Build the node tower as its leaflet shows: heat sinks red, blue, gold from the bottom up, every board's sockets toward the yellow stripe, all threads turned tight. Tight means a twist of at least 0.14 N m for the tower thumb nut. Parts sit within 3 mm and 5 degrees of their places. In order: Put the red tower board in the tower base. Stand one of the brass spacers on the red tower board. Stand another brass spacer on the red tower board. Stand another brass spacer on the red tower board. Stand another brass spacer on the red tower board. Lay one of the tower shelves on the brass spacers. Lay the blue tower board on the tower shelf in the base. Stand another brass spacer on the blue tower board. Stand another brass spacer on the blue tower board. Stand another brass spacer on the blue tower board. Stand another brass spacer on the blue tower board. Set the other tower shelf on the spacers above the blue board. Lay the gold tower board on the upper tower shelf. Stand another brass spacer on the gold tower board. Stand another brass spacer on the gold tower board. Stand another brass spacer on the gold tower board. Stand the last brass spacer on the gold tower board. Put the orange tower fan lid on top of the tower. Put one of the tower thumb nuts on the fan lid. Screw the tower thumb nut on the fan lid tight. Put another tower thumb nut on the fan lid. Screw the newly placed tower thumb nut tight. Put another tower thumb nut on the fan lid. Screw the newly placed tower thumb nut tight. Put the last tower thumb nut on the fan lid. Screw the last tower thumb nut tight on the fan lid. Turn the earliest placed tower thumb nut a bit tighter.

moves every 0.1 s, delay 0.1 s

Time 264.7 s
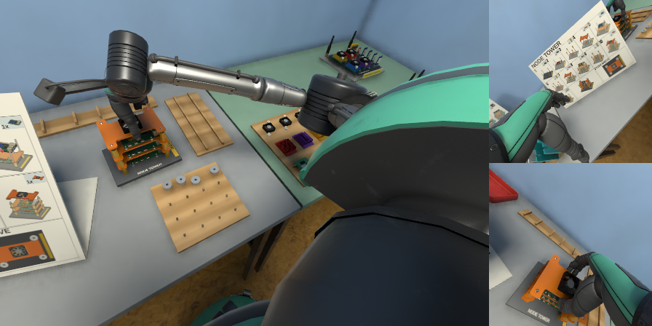C551 R445591345499600502442498582053t515513624i524581625m507581625r490543556l478541551e544560335 L376566221500600500530500404096t515512623i521394624m504394625r487393622l472396602e428510128 E454546

hold
hold
R500500500500499500500
R500501500
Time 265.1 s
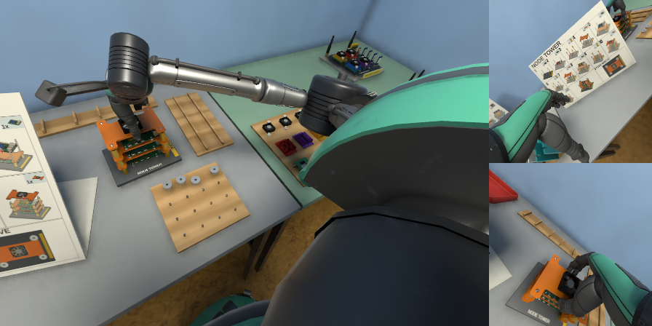C551 R445592346498600503442497582053t515513624i524581625m507581625r490543556l478541551e544560335 L376566221500600500530500404096t515512623i521394624m504394625r487393622l472396602e428510128 E454546

R501503501
R501503501
R500502501
R499500500
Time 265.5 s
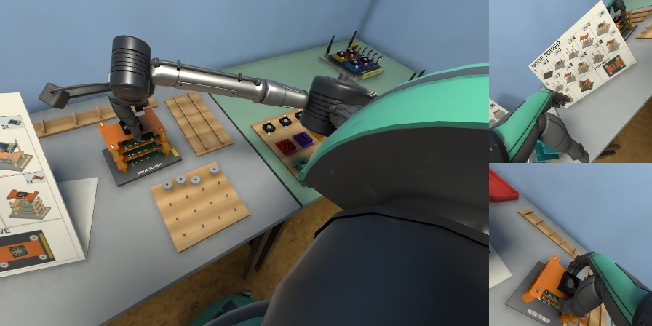C551 R445593346498600502442497581053t515513624i524581625m507581625r490543556l478541551e545560335 L376566221500600500530500404096t515512623i521394624m504394625r487393622l472396602e428510128 E454546

R499500499
R500500498
R501500499
R502500500
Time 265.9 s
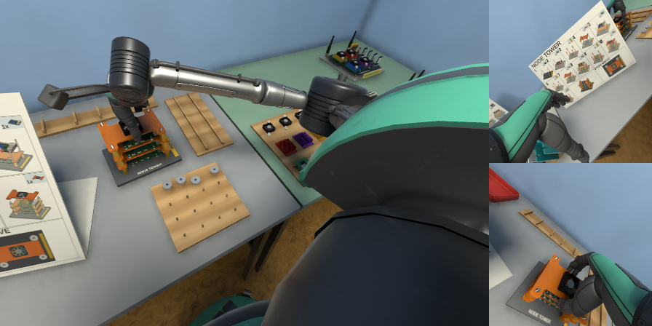C551 R445593345498600503442497581053t515513624i524580625m507581625r490543556l478541551e545560335 L376566221500600500530500404096t515512623i521394624m504394625r487393622l472396602e428510128 E454546

R501500501
hold
R499500500
hold
hold
